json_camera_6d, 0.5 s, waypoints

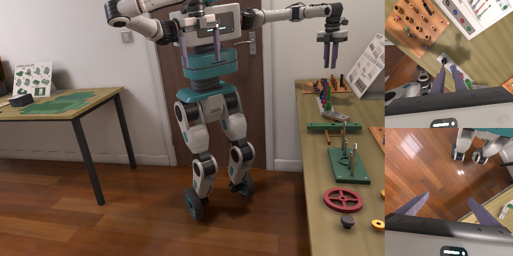R 39 -261 1094, 13 91 39, 90 -27 34, 128. L 687 -311 1392, 12 91 39, 58 25 -78, 24. Base. Camera 1264, -13 -91 -39
{"right": {"position": [0.039, -0.261, 1.094], "rotation": [-0.416, -0.302, 0.858, 0.900, -0.273, 0.341], "gripper": 0.128}, "left": {"position": [0.687, -0.311, 1.392], "rotation": [0.807, -0.320, 0.496, 0.578, 0.252, -0.777], "gripper": 0.024}, "base": [0.000, 0.000, 0.000]}

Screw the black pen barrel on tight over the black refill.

{"right": {"position": [0.039, -0.261, 1.094], "rotation": [-0.416, -0.302, 0.858, 0.900, -0.272, 0.340], "gripper": 0.128}, "left": {"position": [0.758, -0.342, 1.467], "rotation": [0.359, -0.409, 0.839, 0.925, 0.034, -0.379], "gripper": 0.024}, "base": [0.000, 0.000, 0.000]}
